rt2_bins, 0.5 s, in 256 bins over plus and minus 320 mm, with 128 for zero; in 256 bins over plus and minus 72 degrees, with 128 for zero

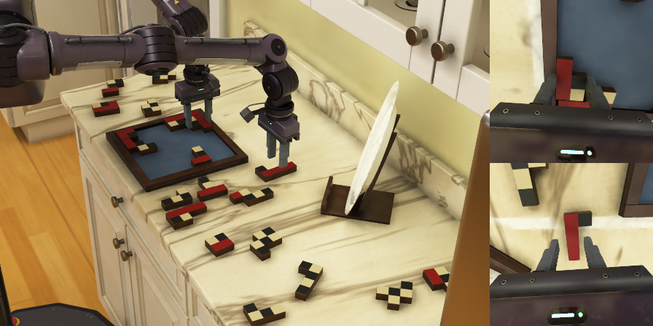R 662 -160 55, -1 0 -100, -30 95 0, 39. L 520 99 34, 0 0 -100, -97 -23 0, 46. Base. Camera 171 -1671 1096, 22 80 -55, 97 -26 0

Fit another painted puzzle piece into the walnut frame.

0 127 128 123 128 128 128 164 128 128 128 128 128 128 172 128 128 128
